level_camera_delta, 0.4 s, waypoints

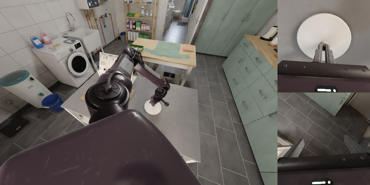R 537 395 -339, 56 83 1, 31 -20 -93, 110. L 131 717 455, -11 98 13, -75 0 -66, 7. Base. Head 65 50. Camera 1619, 0 77 64, 100 0 0

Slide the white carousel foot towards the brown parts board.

R500500499 L451493451500500500493 B500500500 E500500
